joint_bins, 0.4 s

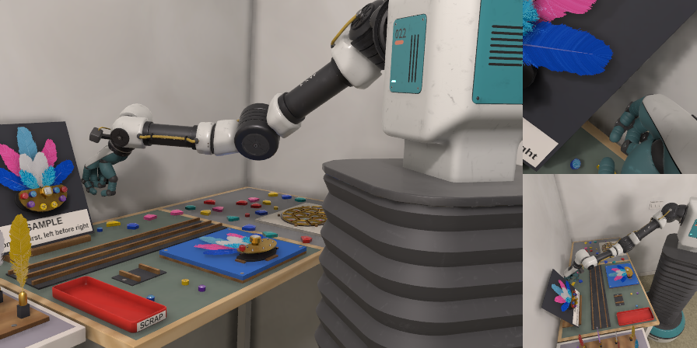R joints 34 39 52 15 -58 29, 513 -650 88, 0 0 -100, 68 -74 0, 9, tips 17 30 106, 18 64 108, 6 44 74, -10 40 66, -21 39 59. Torso joints 388. Base. Camera 499 686 391, -29 -94 -18, -96 28 4

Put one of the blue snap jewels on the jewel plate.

128 128 129 128 127 128 26 128 128 128 128 128 128 128 128 128 128 128 128 128 128 128 118 128 128 128
